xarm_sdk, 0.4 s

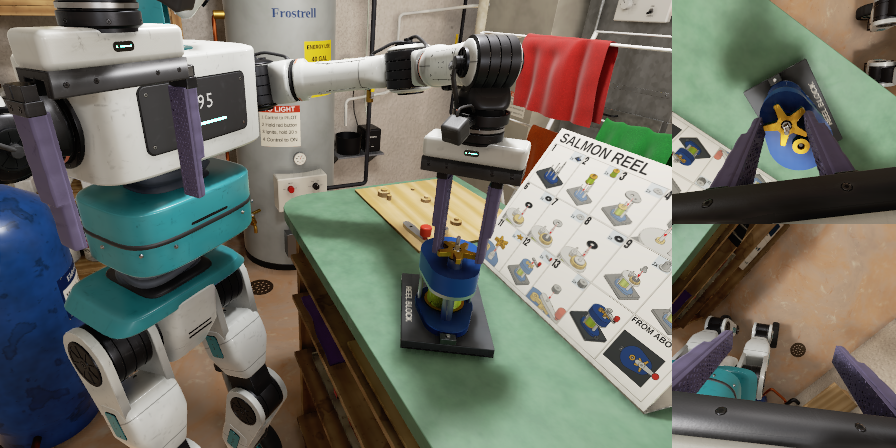R 296 -226 290, 0 0 -100, 0 -100 0, 128. L 538 107 157, 0 1 -100, -100 -7 0, 51. Base. Camera 670 -462 476, -46 76 -45, 85 52 1
right.set_servo_cartesian([296.3, -225.7, 290.4, -180.0, -0.1, 0.0])
right.set_gripper_position(850)
left.set_servo_cartesian([538.1, 106.8, 157.3, -179.9, 0.3, -85.8])
left.set_gripper_position(337)
base.move(0.0, 0.0, 0.0)

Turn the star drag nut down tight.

right.set_servo_cartesian([296.8, -225.7, 290.2, -180.0, 0.0, 0.0])
left.set_servo_cartesian([538.0, 104.3, 158.2, -180.0, -0.3, -135.1])
left.set_gripper_position(237)
base.move(-0.1, 0.0, 0.0)
